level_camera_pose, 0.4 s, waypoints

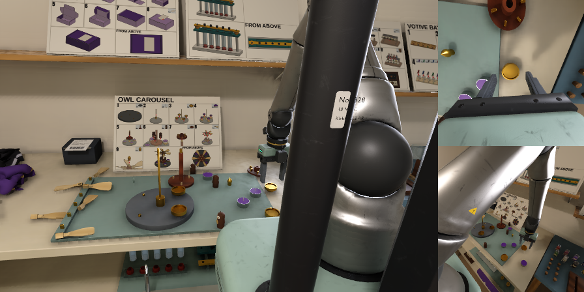R 203 444 852, 0 100 0, 94 0 33, 64. Camera 1295, 1 36 93, 100 -4 0
R551611463500600500594500533064

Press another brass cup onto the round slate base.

R550618463500600500594500533064
